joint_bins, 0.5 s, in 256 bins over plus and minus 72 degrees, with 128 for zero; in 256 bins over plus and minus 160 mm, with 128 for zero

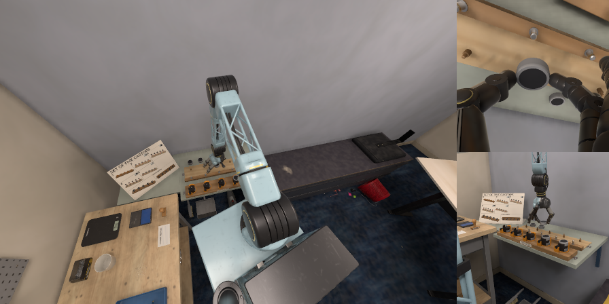R joints 9 67 2 109 -4 -7 -97, 669 -68 978, 21 1 -98, -4 100 0, 44, tips 0 -35 176, 30 97 175, 0 33 178, -30 98 175. Torso joints 906. Base. Camera 6 170 2050, 54 -28 -79, -47 -89 0

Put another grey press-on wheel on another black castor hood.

128 126 128 148 128 109 123 49 128 128 128 128 126 129 128 128 128 128 127 128 127 128 128 128
